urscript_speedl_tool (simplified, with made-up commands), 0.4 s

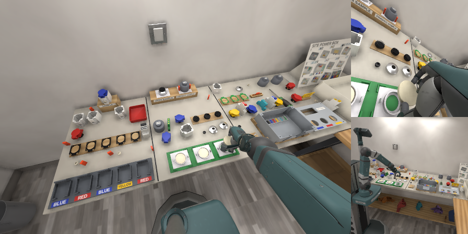R 259 536 228, 0 100 0, 26 0 97, 31, tips 15 16 108, 16 78 109, 6 45 65. Base. Head 76 55. Camera 633, 0 82 57, 100 0 0

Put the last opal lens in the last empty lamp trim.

speedl(in_tool([0.000, 0.000, 0.000, 0.00, 0.00, 0.00]), a=5)
rq_move(214)
set_thumb([0.000, 0.000, 0.000])
set_index([0.000, 0.000, 0.000])
set_middle([0.000, 0.000, 0.000])
set_base([0.028, 0.000, 0.000])
set_head([0.00, 0.00])
